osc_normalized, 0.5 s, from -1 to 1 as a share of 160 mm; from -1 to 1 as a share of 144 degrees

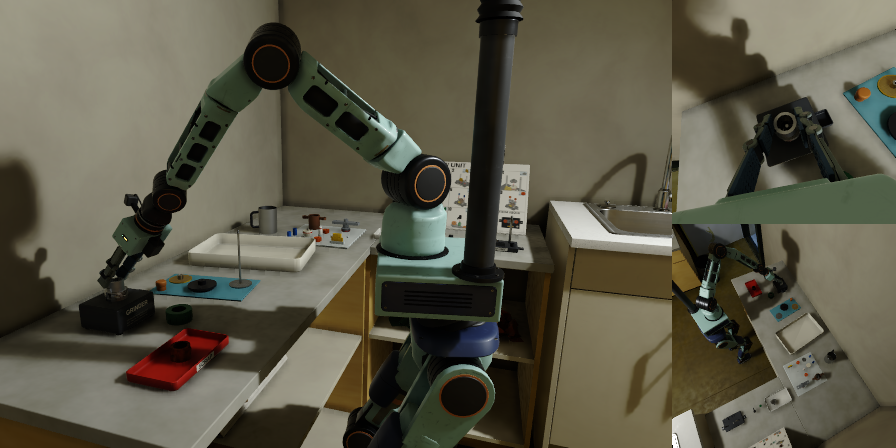R 698 1 117, 63 -21 -75, -31 -95 0, 37. Camera 81 944 494, 11 -96 -24, -99 -12 1

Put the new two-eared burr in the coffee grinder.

[-0.007, 0.003, -0.062, -0.006, -0.024, 0.001, 0.67]
